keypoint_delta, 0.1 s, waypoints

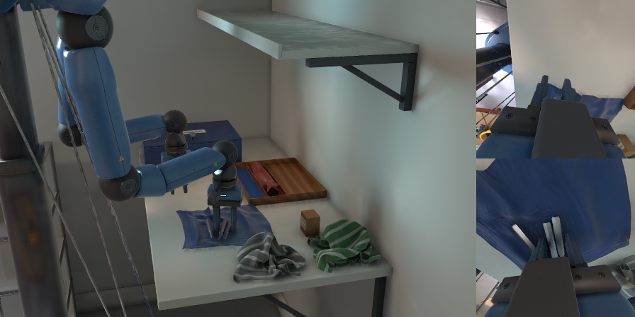R -44 692 1291, 0 100 -1, 99 0 -13, 38. L -198 648 1458, 0 100 0, 97 0 23, 30. Base. Camera 709, 0 35 94, 100 1 0

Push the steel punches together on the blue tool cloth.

R500502500500500501500500500 L501500499498500501498500502 B501501500
